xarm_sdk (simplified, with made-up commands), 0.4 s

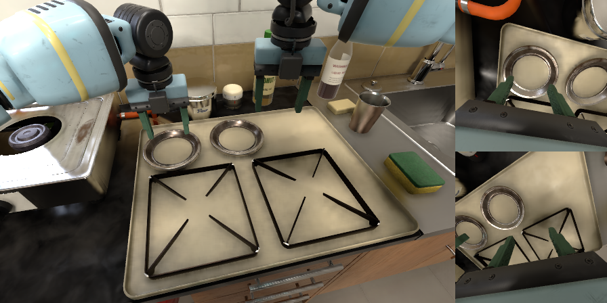R 568 -198 985, 0 -1 -100, -26 -97 1, 70. L 626 35 913, 1 0 -100, 0 -100 0, 70. Base. Head -12 45. Camera 218 -17 1232, 69 -15 -71, -21 -98 0
right.set_servo_cartesian([568.4, -197.7, 984.9, 179.5, 0.0, -15.0])
right.set_gripper_position(541)
left.set_servo_cartesian([626.1, 34.7, 912.6, 179.9, -0.5, 0.1])
left.set_gripper_position(537)
base.move(0.0, 0.0, 0.0)
head.move(-12.1, 45.1)

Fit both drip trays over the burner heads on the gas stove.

right.set_servo_cartesian([568.7, -197.5, 984.4, 179.5, 0.0, -15.0])
left.set_servo_cartesian([626.9, 34.4, 870.1, 179.8, -0.4, 0.2])
base.move(0.1, 0.1, 0.0)
head.move(-12.0, 45.0)
